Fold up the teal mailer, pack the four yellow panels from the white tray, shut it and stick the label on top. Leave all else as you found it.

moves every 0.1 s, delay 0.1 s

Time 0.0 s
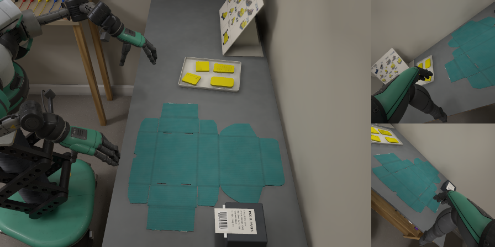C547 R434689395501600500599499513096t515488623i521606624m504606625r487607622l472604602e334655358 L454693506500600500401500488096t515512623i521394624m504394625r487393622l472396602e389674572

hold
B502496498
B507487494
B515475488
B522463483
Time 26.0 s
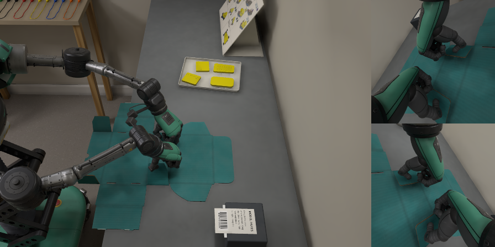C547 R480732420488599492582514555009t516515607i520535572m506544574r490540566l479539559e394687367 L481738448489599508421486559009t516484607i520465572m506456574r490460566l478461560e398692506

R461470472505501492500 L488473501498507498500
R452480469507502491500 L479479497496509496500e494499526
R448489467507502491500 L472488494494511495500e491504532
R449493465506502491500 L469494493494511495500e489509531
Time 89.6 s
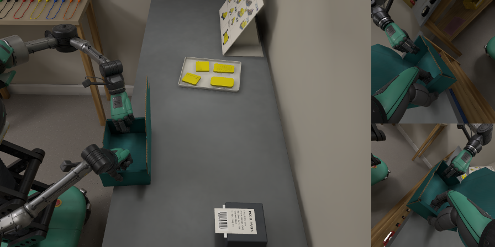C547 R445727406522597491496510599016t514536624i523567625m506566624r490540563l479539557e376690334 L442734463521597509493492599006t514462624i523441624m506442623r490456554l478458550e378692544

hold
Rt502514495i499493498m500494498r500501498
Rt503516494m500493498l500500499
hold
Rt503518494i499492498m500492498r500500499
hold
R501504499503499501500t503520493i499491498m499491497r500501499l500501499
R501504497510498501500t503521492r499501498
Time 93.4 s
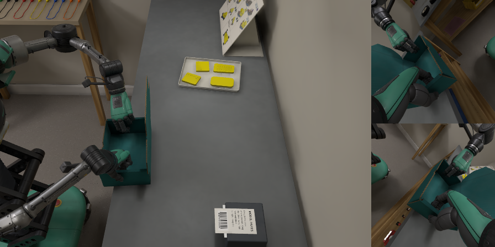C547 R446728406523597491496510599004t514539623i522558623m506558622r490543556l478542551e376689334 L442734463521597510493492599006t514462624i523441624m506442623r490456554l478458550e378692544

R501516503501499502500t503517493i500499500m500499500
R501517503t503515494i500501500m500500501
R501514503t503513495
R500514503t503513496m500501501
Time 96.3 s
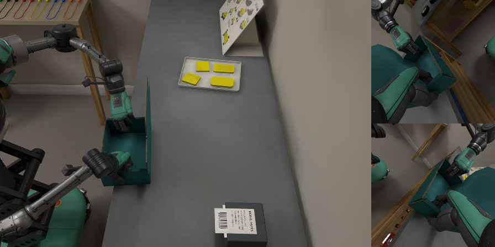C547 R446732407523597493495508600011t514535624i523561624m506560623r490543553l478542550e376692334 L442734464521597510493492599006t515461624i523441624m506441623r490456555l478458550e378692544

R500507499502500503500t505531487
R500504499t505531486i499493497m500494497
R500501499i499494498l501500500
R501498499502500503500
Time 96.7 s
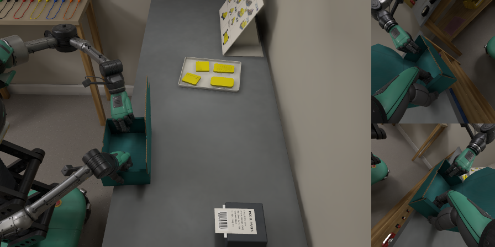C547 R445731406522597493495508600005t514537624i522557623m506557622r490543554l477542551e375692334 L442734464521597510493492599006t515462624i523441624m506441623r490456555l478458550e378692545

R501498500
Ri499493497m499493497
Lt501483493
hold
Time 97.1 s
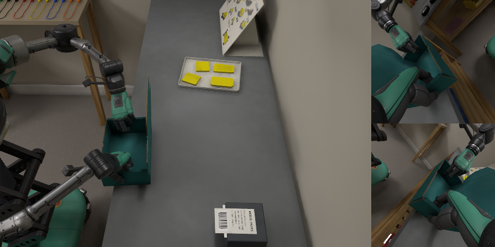C547 R446731406521598494495507600005t514538624i522558623m506558623r490544555l478542551e376692334 L443734464521597510493492599006t515461624i523441624m506441623r490456555l478458550e378692545

hold
R500499499509499501500
R500499498516498502500
R500499496520497502500
R501499496519497502500
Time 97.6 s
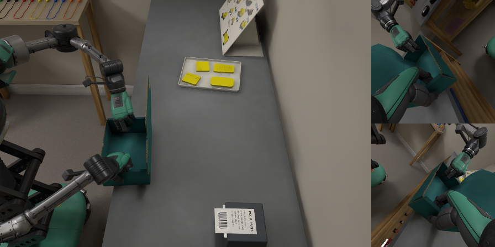C547 R446730406520598504493498600005t515537624i522557623m505557623r490544556l478542551e374694332 L443734464521597509493492599006t514462624i523441624m506441623r490456555l478458550e378692544

R501500498513499501500e495506497 Lm500504498
Rt502531486
Rt502531485r500499499
hold
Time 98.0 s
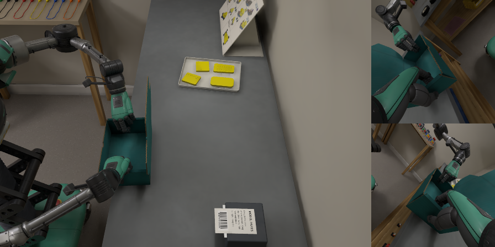C547 R446730406519596521489481598006t516537625i522557623m505557623r490544557l478542551e371696331 L443734463521597510493492599006t514461624i523441624m506441623r490456555l478458550e378692544

R500500500500500501500
R500501501496501501500i500494498
R500501503491503501500t502531485
R500502504488503501500
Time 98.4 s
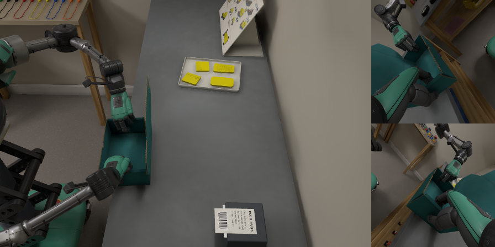C547 R446730406519596518489483598006t515537624i522557623m505557623r490544557l478542551e371696331 L443734463521597510493492599006t514461624i523441624m506441623r490456555l478458550e378692544

R499503505486503501500 Li500502499
R499503506486503500500t501531486i498492497m500491496
R499503506487503500500
R500502504492502500500
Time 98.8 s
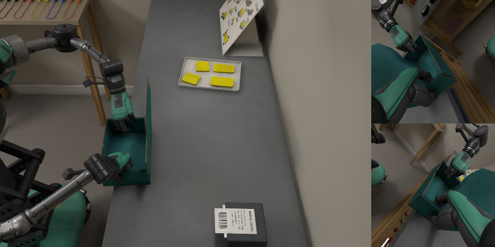C547 R446731406521598497495504600004t515538624i523557623m505557622r490543556l478542551e375692333 L443734464521597510493492599006t514462624i523441624m506441623r490456555l478458550e378692544

R500502503
Rt503532485
hold
Rt502529486i500494498m500493497
R499505502t501525489i500496499m500495498
R499507502t501522491i500498500m500496499
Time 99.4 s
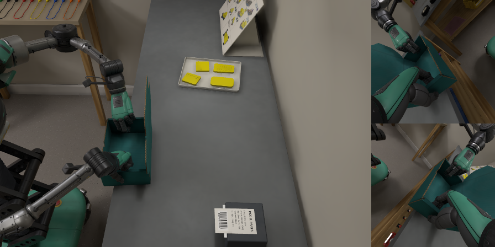C547 R446731406521598492496509600004t514538625i522557623m506557622r490543556l478542551e376691334 L443734464521597510493492599006t514462624i523441623m506441623r490456555l478458550e378692545

R499509502500499501500t500520492i500499500m500498499
R500511502t500519493m500498500
R500513501t500517494i500499500m500498500
R500515501t503517494m500499500
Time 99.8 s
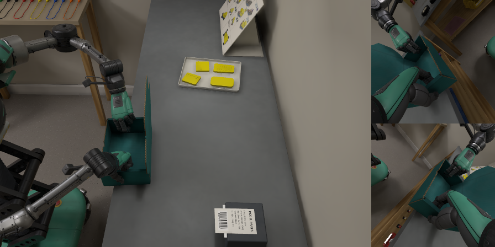C547 R446731406521598492496509600005t514538624i523557624m506557622r490544556l478542551e376691334 L443734464521597510493492599006t514462624i523441623m506441623r490456555l478458550e378692544

R499517501
R499519501501500502500t503516495i500499500
hold
Rm500500501
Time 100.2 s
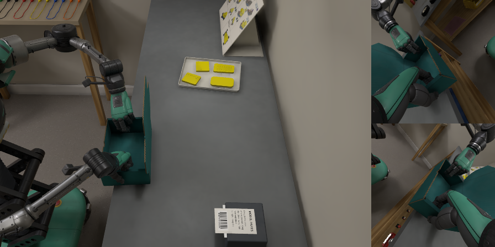C547 R446732407522597493496509600006t514537625i523557624m506557623r490544555l478542551e376692334 L442734464521597510493492599006t514462624i523441623m506441623r490456555l478458550e378692544

hold
hold
R500511500500500502500t502517495i500501500 L501503498t501484494i500501500m499503499
R501507502501500502500 L502505499t501486495m499502499
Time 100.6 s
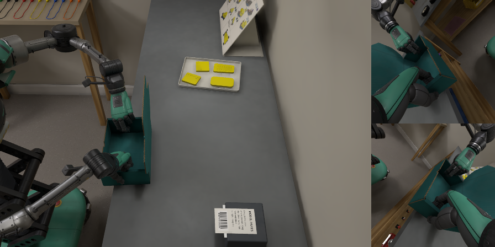C547 R446732407522597493496508600006t514536625i523557624m506557624r490543554l478542551e376692334 L442734464521597510493492599006t514462624i523441623m506441623r490456555l478458550e378692544

R506506504t502516495 L508505502t501487495i500499500m500501499
R512507507501501501500 L515505505t501488496
R518507510 L522505507500501501500t500489496
R522507512500502502500t502515495e514499517 L525505509m500501500
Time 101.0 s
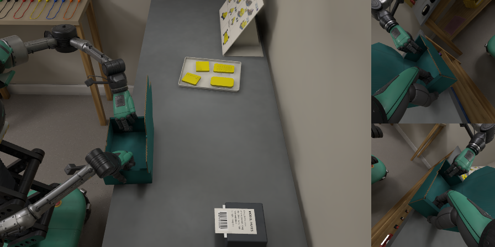C547 R448732408522597494497507600007t514536625i523558624m506557624r490544555l478542551e377692335 L446734465522597510493492599007t514462624i523440624m506441623r490456555l478458550e379692544

R523507512500502502500e515498519 L526505510499502501500
R523508512501502501500 L527505509m499500500
R523508512501502501500 L527505509500502501500t500490497
R523508511m500501500 L527505509
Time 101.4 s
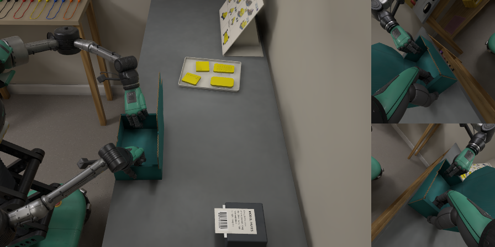C547 R456732412522597493499507600007t514536625i523558624m506557624r490544555l478542551e382691342 L455734470522597508496492600007t514463624i523440624m506441623r490456555l478458550e381692541

R523508512500502501500 L527505509500502501500t502489497m500499501
R523509512 L527506509
R523509512500502501500 L526506509500502501500i500499500
R522509511 L525506509
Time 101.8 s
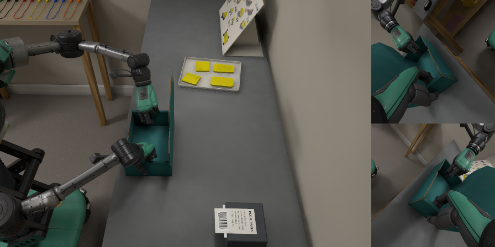C547 R465731416522597493501507600007t515536625i523558624m506558624r490544555l478542551e387691351 L465734474522597508498492600008t515463624i523440624m505440624r490456555l478458550e386692535

R519509510500501502500 L522506507500501501500
R512509506 L514506504
hold
hold
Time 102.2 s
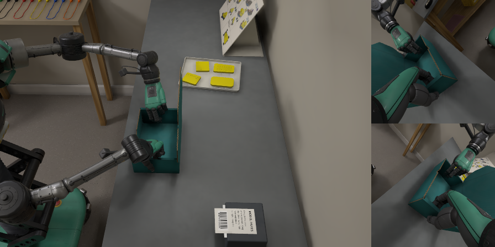C547 R470731419521597492503508600007t515536625i523558624m506558624r490544555l478542551e391690359 L471734476522597507500492600008t515462624i523439624m506440624r490456555l478458550e389692530

R502502500500500500500 L502502500500500500500
hold
hold
hold
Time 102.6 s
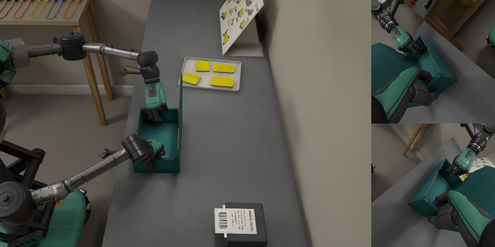C547 R471731419522597492503508600007t515537625i523558624m506559624r490544555l478542551e391690358 L472734477523597508500492600008t515462624i523439624m506439624r490456555l478458550e389692530

hold
R503505502 L503503499500500501500
R505508504501501501500 L505504499500500502500
L505505499
R503508502
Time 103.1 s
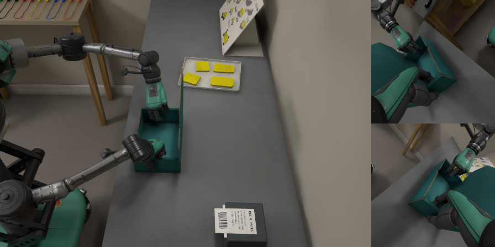C547 R471731419522597492503507600007t515536625i523558624m506559624r490544555l478542551e391690359 L472734477522597508500492600008t515462624i523439624m506439624r490456555l478458550e390692529

hold
R502508502
Lt501490497
R502507502t500506498i501505501m500504501r500499502l500499501 L502504499t500501499i500493502m501493501r500501502l501501502
R502506502t500491499i501514501m501513501r500498506l501499503 L502503499t499521501i501479503m501479502r500502506l500501504
R502505502t500481499i501519501m501518501r500497510l501498507 L502502499t500529501i500474502m501477502r500502507l501502507
R502504500t500480499m500515501r500497510 L502501500t500533500i500477500m500476500r500503509l501502505
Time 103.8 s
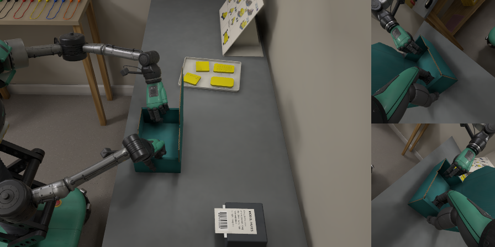C547 R471731420522597492503507600014t515534625i523563625m506563625r490543556l478541552e391690360 L473734477522597507500492600020t515466624i523431626m506432625r490457556l478459552e390692528

R502503498t500485499r500498509 L501500501t500521499i500487499r500502508l500501503
R501501498t500494500r500500508l501499503 L501498501t500510499r500501507l500500502
R502488498m500501500l500500501 L502486501r500500505l500500502
R502471497r500501506l500500501 L502470501r499500505
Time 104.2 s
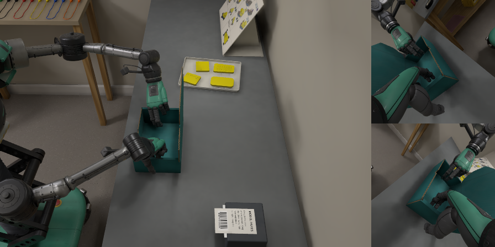C547 R472730420522597493503507600048t515515624i524578625m506578626r490539564l479539558e392690360 L473733477522597507500493600074t515498625i524409626m506409625r490460565l478460557e390691528

R500454494r500500501 L500453504r500500501
R495447487r500500498 L496448511r500500499l501500501
R490452472r500500498e494478482 L492453526e495479512
R486463459r500500498 L489463540r500500498
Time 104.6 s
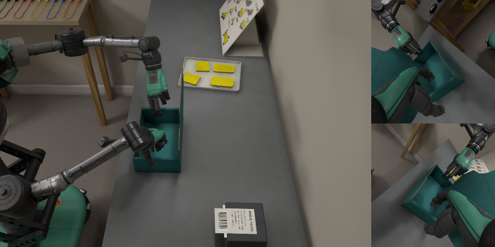C547 R472714417521598492503507600048t515515624i524578625m506578625r490540568l478539559e392683359 L473717479521597507500493600075t515498624i524408626m506408625r490460568l479461559e391685528

R484471451500501501500 L487471548500499500500
R480475450501502501500 L486475549500497501500
R472482451503507501500 L485482550499489502500
R464490453505511501500e460505449 L484488549497480502500
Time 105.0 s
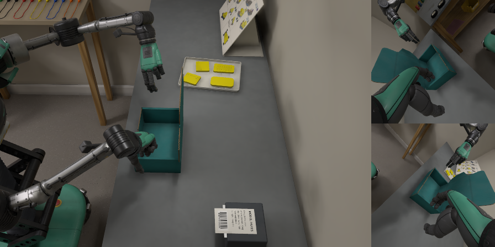C547 R466702402521598492504507600048t515515624i524578625m506578625r490540566l478539559e386679346 L468705494521597507499493600075t515498624i524408626m506408625r490460566l479461560e385680538

R459497455506515501500e451506448 L483495546496473503500
R456500457507517501500e445505452 L482499543496470503500
R455501458508518501500 L483500542496469503500
R455501458508518501500 L484500541495469503500e463497526
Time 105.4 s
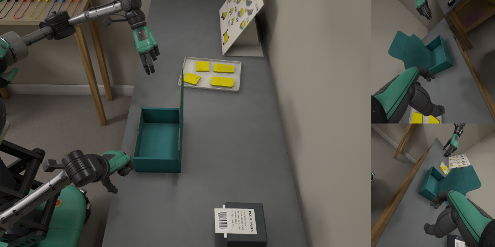C547 R449699380519598497524499597048t515515624i524578625m506578625r490540566l478539559e367681325 L461700516515598509464497593075t515498624i524408626m506408625r490460566l479461560e372681551

R455502458508517501500 L484501541495469503500
R455501458508517501500 L484501541495469503500
R455501458508517501500 L484501541496469503500
R455501458507517501500 L484500541496469503500
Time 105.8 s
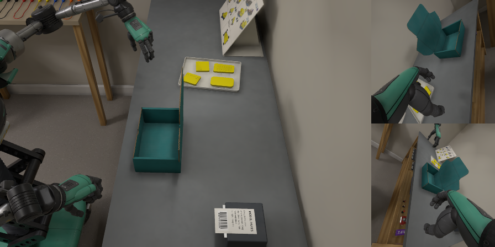C547 R431699363519598504547488587048t515515624i524578625m506578625r490540566l478539559e338680312 L453701533507600507428501569075t515498624i524408626m506408625r490460566l479461560e357680561

R455501458507518502500 L484501541496469503500
R455501458507518502500e431486510 L484501540495470503500
R455501458507517501500 L487501533496475503500
R456501459507516501500 L490500524497482502500
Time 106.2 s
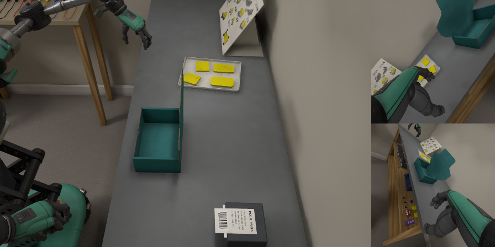C547 R415700349519598509565481573048t515515624i524578625m506578625r490540566l478539559e308673312 L447701547502600503407501536075t515498624i524408626m506408625r490460566l479461560e344678565

R464502466506514501500 L495500513499491501500
R474501475505510501500
R487500486502505501500
R496500495500502501500
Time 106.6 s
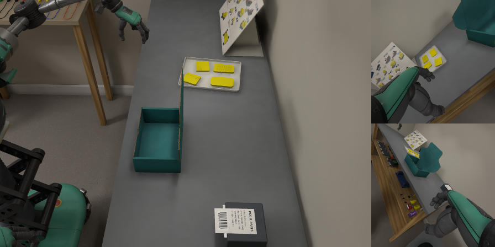C547 R398701333521597515580474554048t515515624i524578625m506578625r490540566l478539559e288671319 L443701556500600499401500515075t515498624i524408626m506408625r490460566l479461560e340678566

hold
R500500500500500500500
hold
hold
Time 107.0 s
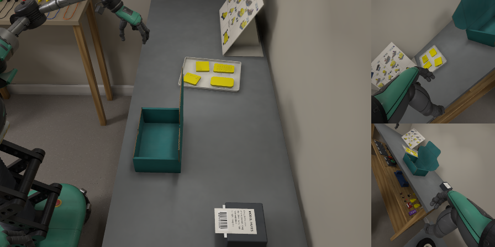C547 R397701332521597515581475553048t515515624i524578625m506578625r490540566l478539559e287671320 L444701556499600500401499515075t515498624i524408626m506408625r490460566l479461560e341678566

L500500500
hold
L499500500
R499499500 L497499501500499500500
hold
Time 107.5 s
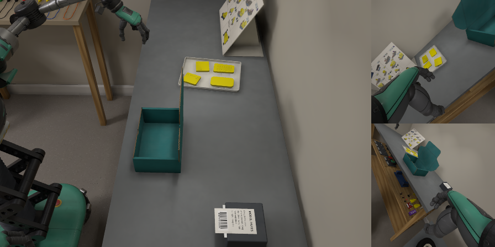C547 R397701332521597515581475553048t515515624i524578625m506578625r490540566l478539559e287671320 L443701556499600500401499516075t515498624i524408626m506408625r490460566l479461560e341678566

hold
hold
hold
B500502499
B502509494
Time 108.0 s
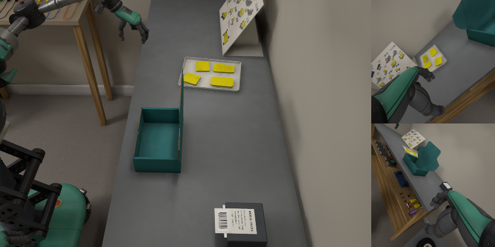C547 R396701332521597515581475553048t515515624i524578625m506578625r490540566l478539559e287671320 L443701556499600500401499515075t515498624i524408626m506408625r490460566l479461560e340677566

B504518487
B507528480
B508538474
B511546469
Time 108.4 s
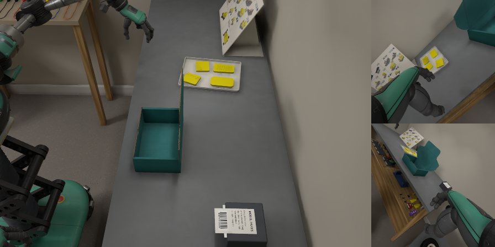C547 R394701336522597514583474549048t515515624i524578625m506578625r490540566l478539559e284671327 L450700558500600500402500519075t515498624i524408626m506408625r490460566l479461560e346677571

B512553463
B514559459
B516564455
B517567454
